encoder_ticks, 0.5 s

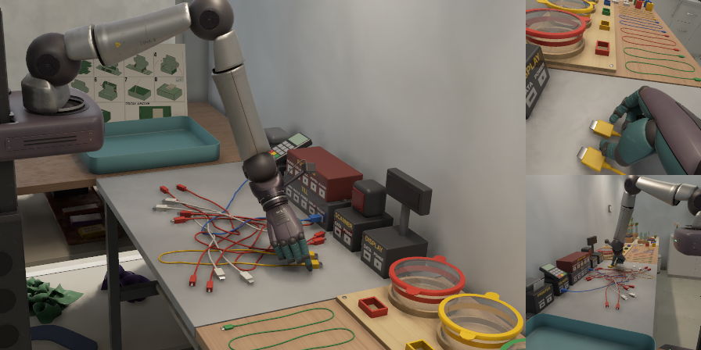R joints 24 73 -2 88 77 -33 10, 528 -333 15, 40 -13 -91, -32 -95 0, 17, tips 15 24 124, 15 69 125, 6 43 74, -10 40 66, -21 39 60. Torso joints 810. Base. Camera -226 -1654 799, 41 84 -36, 91 -42 4
2316,2878,2020,3045,2927,1671,2164,17,15,24,124,15,69,125,6,43,74,-10,40,66,-21,39,60,810,0,0,2048

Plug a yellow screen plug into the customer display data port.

2315,2882,2020,3041,2925,1670,2167,11,15,28,124,16,64,125,6,43,74,-10,40,66,-21,39,60,810,0,0,2048
